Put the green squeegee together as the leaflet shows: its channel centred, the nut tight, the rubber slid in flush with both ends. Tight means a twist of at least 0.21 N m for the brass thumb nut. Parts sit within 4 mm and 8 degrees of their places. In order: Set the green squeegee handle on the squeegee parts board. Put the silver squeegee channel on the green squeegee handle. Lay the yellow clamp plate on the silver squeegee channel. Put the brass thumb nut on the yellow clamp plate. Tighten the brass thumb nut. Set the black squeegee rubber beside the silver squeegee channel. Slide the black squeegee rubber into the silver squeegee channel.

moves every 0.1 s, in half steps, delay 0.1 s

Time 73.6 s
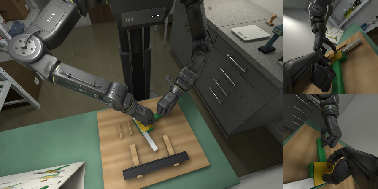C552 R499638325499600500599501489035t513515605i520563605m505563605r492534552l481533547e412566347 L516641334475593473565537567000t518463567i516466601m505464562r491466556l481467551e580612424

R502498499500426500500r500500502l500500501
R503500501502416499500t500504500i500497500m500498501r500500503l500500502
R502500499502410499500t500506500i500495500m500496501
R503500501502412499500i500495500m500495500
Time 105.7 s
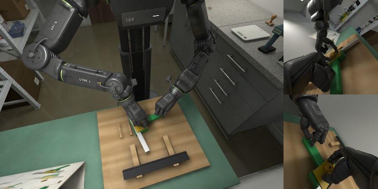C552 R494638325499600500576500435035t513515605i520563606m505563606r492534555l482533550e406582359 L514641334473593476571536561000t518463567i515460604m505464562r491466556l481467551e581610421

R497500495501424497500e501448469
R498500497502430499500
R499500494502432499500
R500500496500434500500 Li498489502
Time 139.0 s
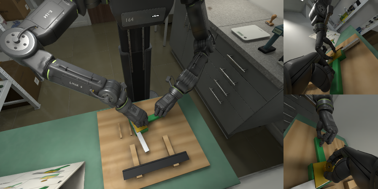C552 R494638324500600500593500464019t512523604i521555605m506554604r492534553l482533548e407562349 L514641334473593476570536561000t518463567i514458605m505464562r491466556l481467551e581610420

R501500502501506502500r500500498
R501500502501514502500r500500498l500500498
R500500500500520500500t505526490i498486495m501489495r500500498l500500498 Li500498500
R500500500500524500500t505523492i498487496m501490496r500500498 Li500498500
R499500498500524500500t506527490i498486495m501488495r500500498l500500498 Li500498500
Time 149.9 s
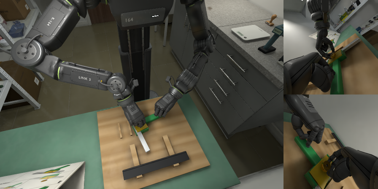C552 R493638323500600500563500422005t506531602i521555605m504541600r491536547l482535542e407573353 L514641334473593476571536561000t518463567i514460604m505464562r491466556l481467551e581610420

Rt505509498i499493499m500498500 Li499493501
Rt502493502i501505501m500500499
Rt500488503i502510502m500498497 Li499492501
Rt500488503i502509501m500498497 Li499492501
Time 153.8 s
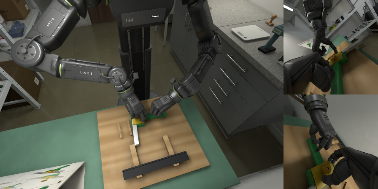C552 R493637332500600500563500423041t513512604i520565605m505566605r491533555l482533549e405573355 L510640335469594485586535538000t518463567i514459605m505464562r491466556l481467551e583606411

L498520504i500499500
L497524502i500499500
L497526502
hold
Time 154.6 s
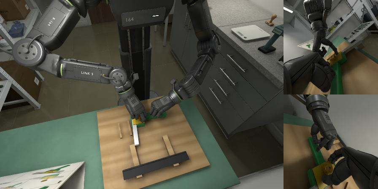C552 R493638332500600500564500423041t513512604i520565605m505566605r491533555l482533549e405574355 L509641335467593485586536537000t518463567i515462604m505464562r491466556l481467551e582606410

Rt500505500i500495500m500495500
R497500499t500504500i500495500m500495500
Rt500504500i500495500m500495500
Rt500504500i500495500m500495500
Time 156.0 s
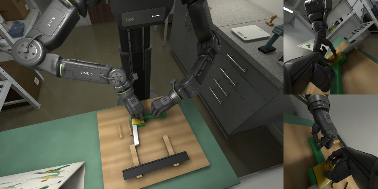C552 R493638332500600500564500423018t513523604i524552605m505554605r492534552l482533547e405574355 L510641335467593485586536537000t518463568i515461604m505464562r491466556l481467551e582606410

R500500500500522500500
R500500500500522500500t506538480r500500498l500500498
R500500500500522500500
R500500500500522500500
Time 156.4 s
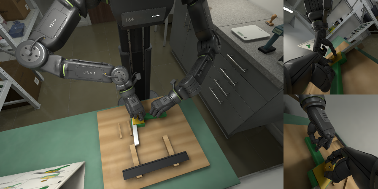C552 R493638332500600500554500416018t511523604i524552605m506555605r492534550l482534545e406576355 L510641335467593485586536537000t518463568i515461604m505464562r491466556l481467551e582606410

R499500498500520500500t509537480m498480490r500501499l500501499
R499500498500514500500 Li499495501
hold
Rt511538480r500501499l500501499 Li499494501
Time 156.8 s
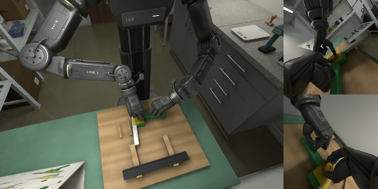C552 R493638332500600500544500410017t509523604i524551605m507555605r492534548l482535544e408578355 L510641335467593485586536537000t518463568i515461604m505464562r491466556l481467551e582606410

hold
Rt512538480i492482492 Li499493501
hold
R497500499500506500500t513537480r500501499 Li499492502
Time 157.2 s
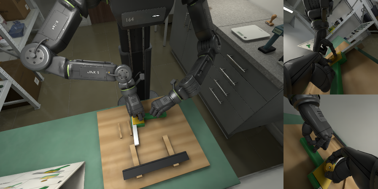C552 R493638333500600500543500410019t510523604i519554605m507555605r492535547l482536543e408578355 L510641335467593485586536537000t518463568i515461604m505464562r491466556l481467551e582606410

R496500498500510500500
R497500499500512500500t510537480m498482491 Li499491502
R497500499500514500500
R497500499500514500500t507537481i503479492m499483492 Li498490502
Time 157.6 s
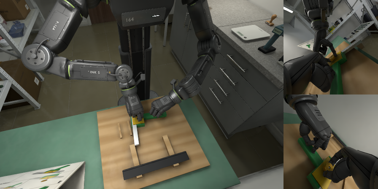C552 R493638332500600500539500408020t514522604i514555605m504554604r492536547l482536543e409579355 L510641335467593485586536537000t518463567i515460604m505464562r491466556l481467551e583606411

R497500499500514500500 Li498490502
R497500499 Li498490502
R500500500500506500500 Li498489502
hold
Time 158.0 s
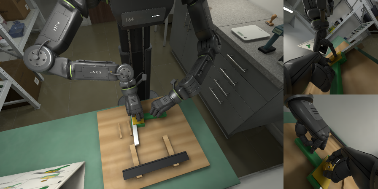C552 R492638332500600500532500405019t515523604i523554606m505553605r492536547l482536543e410580355 L510641335467593485586536537000t518463567i514460604m505464562r491466556l481467551e583606411

Rt505536482m499484492 Li498488502
Li498488502
Li498487502
R500500500502504499500 Li498487502
R500500500502508499500 Li498487502
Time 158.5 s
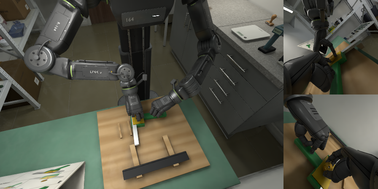C552 R493638332500600500531500405018t515523604i523554606m505553605r492536547l482536543e410580355 L510641335467593485586536537000t518463567i514458605m505464562r491466556l481467551e583606411

R500500500500510500500
R500500500500512500500e509502495 Li498488502
R499500498500512500500t506535483
R499500498500512500500
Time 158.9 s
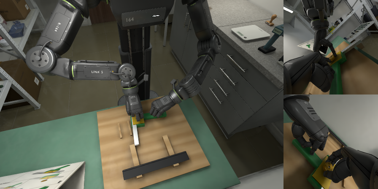C552 R493638332500600500526500403018t513523604i523554606m505554605r492536547l482536543e411581355 L510641335467593485586536537000t518463567i514456606m505464562r491466556l481467551e583606411

hold
Li499491501
Li499492501
hold
Li499493501
hold
Rt509535482i494480491 Li499494501
hold
Li499495501
R497500499
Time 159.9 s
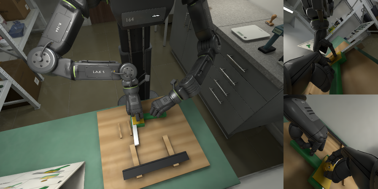C552 R493638332500600500522500402018t513522604i523553605m506554605r492536547l482536543e412582355 L510641335467593485586536537000t518463567i514455606m505464562r491466556l481467551e582606411

Li499496500
hold
Li499497500
hold
R497500499502504499500e501494495
R497500499502508499500e508486486 Li499497500
R499500498500510500500e515472473
R499500498500512500500e522456462 Li500498500
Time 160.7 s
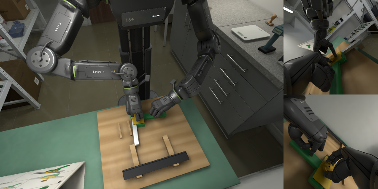C552 R493638332500600500520500402018t513522604i523553605m506554605r492536547l482536543e412581354 L510641335467593485586536537000t518463567i514456606m505464562r491466556l481467551e582606411

R499500498500512500500t510535483i494479491m499484493e527448459
R497500499500512500500e530444460
R499500498500512500500e532448463
R499500498500512500500t511536482i489481490m498483492e534450467
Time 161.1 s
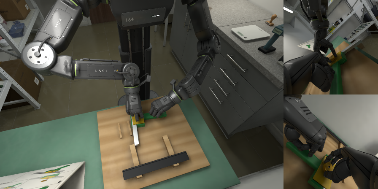C552 R492638332500600500513500401017t513522604i527550605m506554605r492536547l482536543e416573348 L509641335467593485586536537000t518463567i514457605m505464562r491466556l481467551e582606411

R499500498500512500500e529462474 Li500498500
hold
R496500498
Li500499500
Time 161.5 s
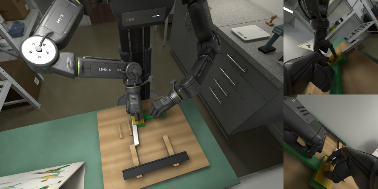C552 R493638332501600499508499400018t512522604i523552605m504554605r492536547l482536543e421566343 L510641335467593485586537537000t518463567i514456606m505464562r491466556l481467551e582606411

hold
Li500500499
Re502492496
R497500499502506499500e516478488
R497500499502510499500t513536481i494479490m501484492e525470483
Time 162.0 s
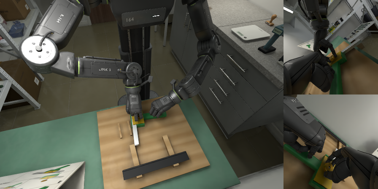C552 R493638332500600499508499400018t512522604i523552605m504554605r492536547l482536543e421565343 L509641335467593485586536537000t518463567i514456606m505464562r491466556l481467551e582606411

R496500498501514502500e531470482 Li500501499
R496500498501514502500e532472484
R500498500500514500500t509536482i500479492m498486494e533474486
R500500500500514500500i501480493e531474487
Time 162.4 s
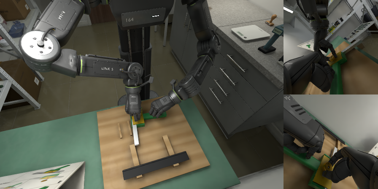C552 R492638332500600500501500400020t516521604i516554605m507553604r492536547l482536543e426560340 L509641335467593485586536537000t518463567i514457605m505464562r491466556l481467551e582606411

R503500501500514500500e534474487
R504500500500510500500t507536482i496477490m500490495
Li500499500
R503500498
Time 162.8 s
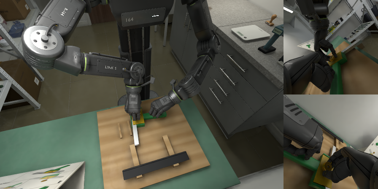C552 R492638332500600500495500400018t516522604i517555606m505550604r492536547l482536543e431556338 L509641335467593485586536537000t518463567i514458605m505464562r491466556l481467551e582606410

Rt507536482i500478491
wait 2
Rt503520494i501489497m500496498
Rt501500500i499500500m499500500
Rt500499500i499501500m500501500
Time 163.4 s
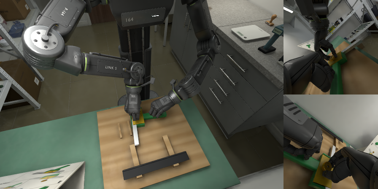C552 R491638332500600500494500400019t516521604i517556606m505550604r492536547l482536543e431555338 L509641335467593485586536537000t518463567i514458605m505464562r491466556l481467551e582606410

Rt501499500i499501500m500501500 Li500499500
Rt501499500i499502500m501502500 Li500499500
Ri499503500m500503500 Li500499500
Rt500494499i501508499m500511500r500499503l500499503
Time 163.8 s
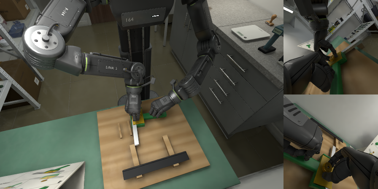C552 R492638332500600500494500400024t515518605i515558606m505552604r492536547l482536543e431555338 L509641335467593485586536537000t518463567i514457605m505464562r491466556l481467551e582606411

Rt499494499i502506499m501513500
Rt498496500i502503500m501510501r500498506l500499503
Rt498500500i503500500m500503501r500500504l501499504
Rr500500502l500499503
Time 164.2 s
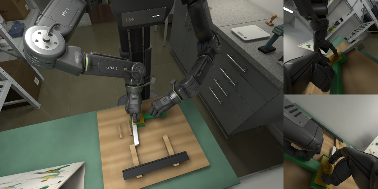C552 R492638332500600500494500400039t514513604i517564605m506565605r492534551l481534546e431556338 L509641335467593485586536537000t518463567i514457605m505464562r491466556l481467551e582606411

Rt499502500i502500500r500500502
Rr500499503l500500501
Rl501499502
hold
hold
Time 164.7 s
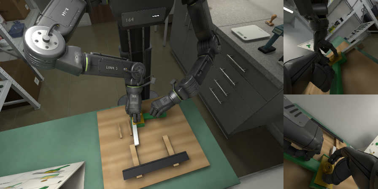C552 R492638332500600500494500400036t513515604i520564605m505564605r492534555l482533550e431556338 L509641335467593485586536537000t518463567i514457605m505464562r491466556l481467551e582606411

R500500500500496500500t500501500i500499500
R500500500500490500500t500506500i500497500m500497500r500500499l500500499e499490498
Rt500504500i500495500m500495500r499500500l500501500
R498500501t500504500i500495500
Rt500504500i500495500m500495500l500500501
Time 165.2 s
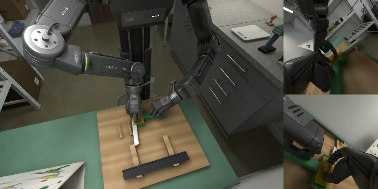C552 R492638332500600500498500400030t513519604i520561605m505561605r492533555l482533550e431555337 L509641335467593485586536537000t518463567i514457605m505464562r491466556l481467551e582606411

Ri500495500m500495500
Rt500501500i500495500
Rt500498500i500499500m500495500 Li500500499
Rt500501500i500498500m501500500
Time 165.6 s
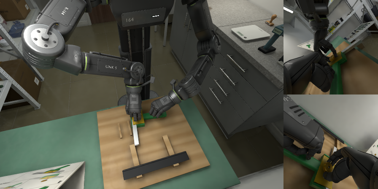C552 R492638332500600500498500400024t513519605i520556606m505555605r491533556l482533550e431554337 L509641335467593485586536537000t518463567i514457605m505464562r491466556l481467551e582606411

R500500500t500508499i500496499m500498499r500500499l500500499
Rt501513497i499493498m500496498r501500498l501500498
R500500500500498500500t501514497i499492498m500494498r501500497
R501500497i499491498m500493498l501500498
R500500496500496500500r500500497l501500498
R501500490502492499500t501511497i499492498m500495498
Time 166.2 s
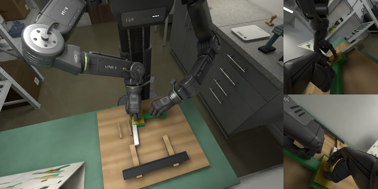C552 R492638332500600500499500400021t513521605i520555606m505554605r492533553l483533548e431554337 L509641335467593485586536537000t518463567i514457605m505464562r491466556l481467551e582606411

R502500487500488500500i499493498r500500498l500500498
R503500485500486500500t501513497i499494498m500497499r500500498l500500498
R503500482500486500500t502517496r500500498
R504500479500484500500t502519496r500500498l500500498
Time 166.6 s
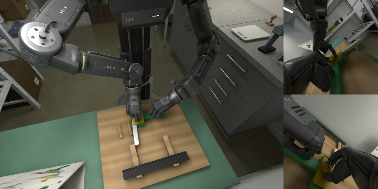C552 R493638331500600500506500400022t512518605i520553605m505552604r492533550l483533546e430553338 L509641335467593485586536537000t518463567i514457605m505464562r491466556l481467551e582606410

R505500476500484500500t502520495m500498499 Li500501499
R507500480499486498500r499501499l500501499
R506500483499490498500l500501499
R505500488497494499500t504520495r500501499 Li501503499
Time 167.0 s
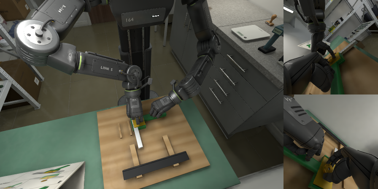C552 R493638328500600501515501401022t511518605i520552605m505552604r492534549l482533544e429552338 L509641334467593484586536537000t518463567i514455606m505464562r491466556l481467551e582606410

R502500492498496501500t503515497i500497500
Rt501505499i500499500m500499500 Li501504499
R501500495t500499500i500501500m500501500r500499501
Rt500499500i500502500l500500501 Li501504498
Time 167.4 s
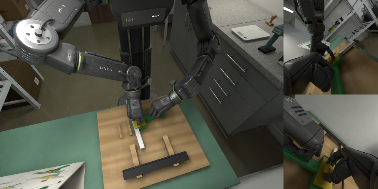C552 R494638327500600500517500401023t511517605i520552605m505552604r492534548l482534543e428552338 L509641334467593484586536537000t518463567i514455606m505464562r491466556l481467551e582606410

Rt500499500i500503500m500503500 Li501505498
Rt501500500i500503500m500503500 Li501506498
Rt501498499i500507500m500508500r500500501
Rt502498499i500508500m500508500r500500503l500500502
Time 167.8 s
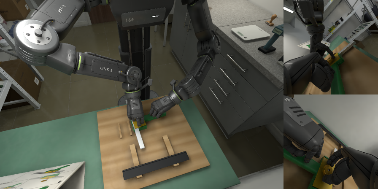C552 R494638327500600500517500401030t510513605i520555605m505555604r492533549l482534544e428552338 L509641334467593485586537537000t518463567i514456606m505464562r491466556l481467551e582606411

Rt502500499i500507500m500507501l500500503 Li501506498
Rt502501500l500499502
Rr500501503l500500501
Rt501502500l500500501
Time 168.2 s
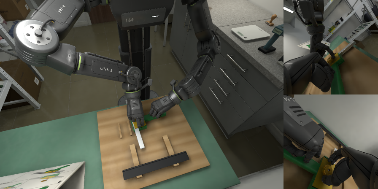C552 R494638327500600500517500401039t512512604i520563605m505563605r492533552l482533547e428552338 L509641334467593485586537537000t518463567i514456606m505464562r491466556l481467551e582606410

Rr500501503l500500502 Li501506498
Rt500502500r500500502
Rt500503500l501499502 Li501507497
hold
Rt501503501
hold
R501498502
hold
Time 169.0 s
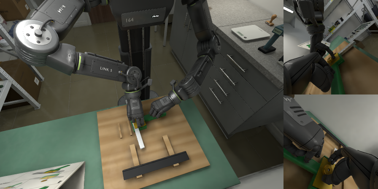C552 R494638327500600500517500401037t513513605i520563605m505563605r492534555l482532550e428552338 L509641334467593484586537537000t518463567i514456605m505464562r491466556l481467551e582606411

hold
Rt501503499
hold
Li501507497
hold
R501500502t500504500i500499500m500499500
Rt500508499i500497500m500497499r500500499l500500499
R499500505t501514498i500494500m500494499r500500497l500500498 L500522507
R498500508t502516497i499494499m500494498e499494498 L501516509i502508497
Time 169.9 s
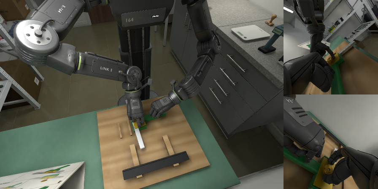C552 R494638327500600500517500401033t512515604i520561605m505561605r492534555l482533549e429552338 L509641334467593484586537537000t518463567i514457605m505464562r491466556l481467551e582606410

R496500509499500498500t501501500i500501500m500502501r499500501l500500501 L503504510
R497500506m500504501 L506486510
Ri501497501m500498502r500500502 L510466510500500500500
Ri500496500m500496500r500500501 L517448509
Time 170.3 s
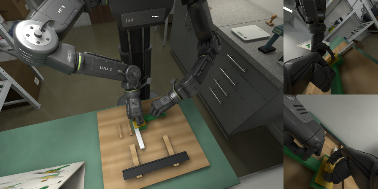C552 R493638328501600500517500402030t513518604i520561605m505561605r491534555l482532549e428552338 L510640335468594486586535537000t518463568i516463603m505464562r491466556l481467551e583606411

R499498505i500495500m500495500 L525444516i499499500
Ri500494500m500494500 L537454520i499497501
Ri500499500 L542470522498500501500
Ri500501500m500494500 L541486520i499497501
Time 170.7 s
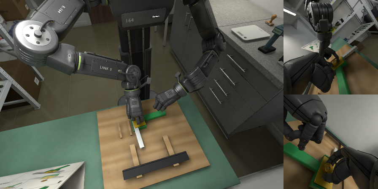C552 R493638329501600500517500402025t513517604i520554606m505554606r492534555l482533550e428552338 L515631337467593485586536537000t518464568i515463604m505464562r491466556l481467551e588603412

Rt500504500i500497499m500499499 L531496514i499496501
Rt500510499i499494499m500497498r500500499l500500499 Li500499501
R501500502t501515497i499492498m499495497r500500497l501500498
R504500502t501512498i499494499 Li500499500
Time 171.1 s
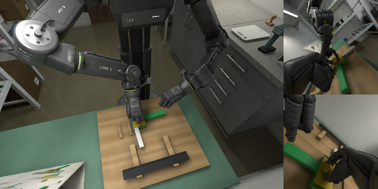C552 R493638329501600500517500402022t512518605i520553605m506553605r492534555l482533549e428551338 L520630339467593484586537537000t518463568i515461604m505464562r491466556l481467551e592602416

R507500505t501511498l501500498 Li500498501
R514500508m500495498r500500498l500500498 Li500499501
R517500509r500500498 L499498503
R515500510
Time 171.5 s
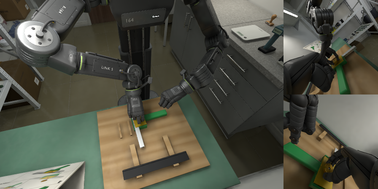C552 R495638329501600500517500401021t512519605i520553606m505553605r492534552l482533547e429552337 L519630339467593484586536537000t518463567i515460605m505464562r491466556l481467551e592602416

R508500507t501505499i500497499m500498499
Rt500501500i500499500m499500500r500500501l500500501
Rt500499500i500501500m500501500
Rt500498500i500502500m500502500
Rt500498500i500503500m500502500
